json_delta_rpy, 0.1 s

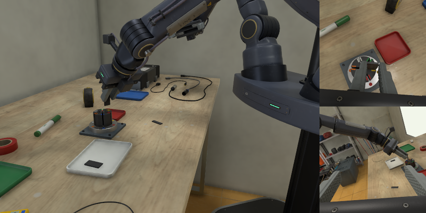R 325 -310 281, 57 82 -7, 77 -56 -30, 110. L 648 -91 108, 29 -58 -76, -90 -43 -1, 19. Camera 712 614 319, -28 -90 -33, -95 30 1

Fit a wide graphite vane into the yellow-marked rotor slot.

{"left": {"position": {"x": 0.0, "y": -0.3, "z": -0.9}, "grip": 0.12}}
